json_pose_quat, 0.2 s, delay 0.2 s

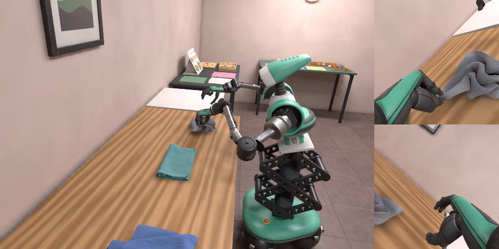R 563 -209 946, 49 13 -86, 83 22 51, 60, tips 15 9 124, 24 84 125, 6 84 125, -10 40 66, -21 39 60. L 560 98 882, 23 -6 -97, -93 29 -24, 0, tips 15 -35 125, 24 -48 125, 2 -47 124, -10 -43 56, -22 -42 51. Base. Camera 340 1655 1540, 18 -90 -39, -98 -21 3
{"right": {"position": [0.563, -0.209, 0.946], "rotation": [0.162, 0.589, 0.763, 0.208], "gripper": 0.060, "thumb": [0.015, 0.009, 0.124], "index": [0.024, 0.084, 0.125], "middle": [0.006, 0.084, 0.125], "ring": [-0.010, 0.040, 0.066], "little": [-0.021, 0.039, 0.060]}, "left": {"position": [0.560, 0.098, 0.882], "rotation": [0.074, -0.590, 0.799, -0.094], "gripper": 0.000, "thumb": [0.015, -0.035, 0.125], "index": [0.024, -0.048, 0.125], "middle": [0.002, -0.047, 0.124], "ring": [-0.010, -0.043, 0.056], "little": [-0.022, -0.042, 0.051]}, "base": [0.000, 0.000, 0.000]}

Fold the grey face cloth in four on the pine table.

{"right": {"middle": [0.006, 0.085, 0.125], "ring": [-0.010, 0.040, 0.065]}, "left": {"position": [0.560, 0.122, 0.911], "rotation": [0.098, -0.596, 0.787, -0.126], "thumb": [0.018, -0.060, 0.115], "index": [0.021, -0.041, 0.121], "middle": [0.005, -0.039, 0.120], "ring": [-0.010, -0.044, 0.055]}}
